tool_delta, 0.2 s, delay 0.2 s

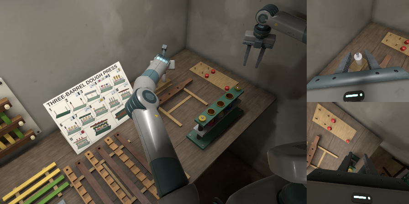R 443 754 902, 0 100 0, 92 0 -38, 46. L 6 865 1040, 4 70 72, 100 0 -5, 54. Base. Camera 997, -5 75 66, 100 6 0

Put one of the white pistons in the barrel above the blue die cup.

R500500500 L488500512 B500500500
